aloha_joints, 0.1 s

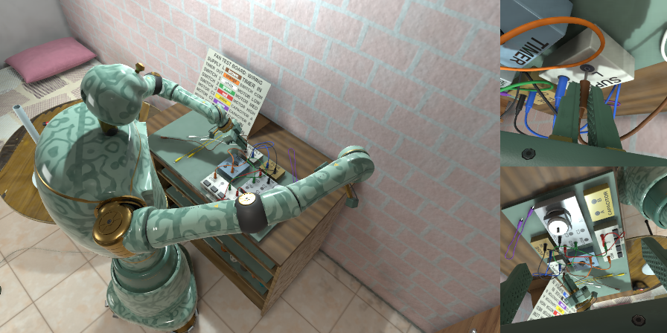R joints 113 17 -108 35 -90 124 39, 594 -182 1177, -18 34 -92, -89 -46 0, 110. L joints 40 62 -58 105 63 -46 31, 518 293 887, 57 -29 -77, 43 90 -2, 10. Torso joints 369. Base. Camera 207 -653 1948, 22 60 -77, 96 -26 7
[0.706, 1.084, -1.017, 1.825, 1.095, -0.795, 0.546, 0.09, 1.965, 0.301, -1.893, 0.615, -1.579, 2.168, 0.679, 1.00, 0.369, 0.000, 0.000, 0.000]

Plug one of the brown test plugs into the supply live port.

[0.696, 1.076, -1.019, 1.813, 1.081, -0.782, 0.542, 0.00, 1.965, 0.301, -1.892, 0.616, -1.579, 2.168, 0.679, 1.00, 0.369, 0.000, 0.000, 0.000]
